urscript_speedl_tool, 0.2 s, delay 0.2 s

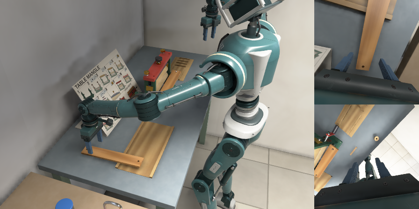R 298 645 1488, 0 100 0, 82 0 58, 50. L -280 897 875, 3 100 -9, -33 -7 -94, 76. Base. Camera 952, 0 61 80, 100 0 0

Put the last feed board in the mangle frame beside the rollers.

speedl(in_tool([0.000, 0.000, 0.000, 0.00, 0.00, 0.00]), a=5) # right
rq_move(138) # right
speedl(in_tool([0.037, -0.001, 0.002, 0.04, -0.01, 0.00]), a=5) # left
rq_move(101) # left
set_base([0.000, 0.000, 0.00])
